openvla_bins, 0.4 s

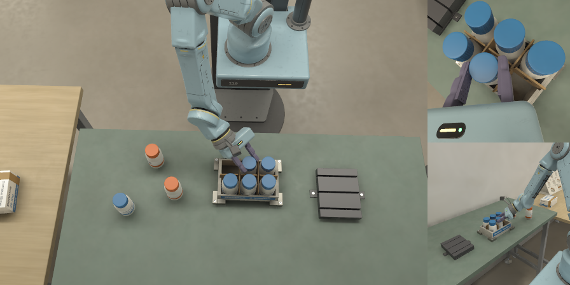R 87 70 1159, 58 77 27, -73 63 -26, 39. Camera 1194, -2 -39 -92

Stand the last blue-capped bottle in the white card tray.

128 128 127 128 128 128 173
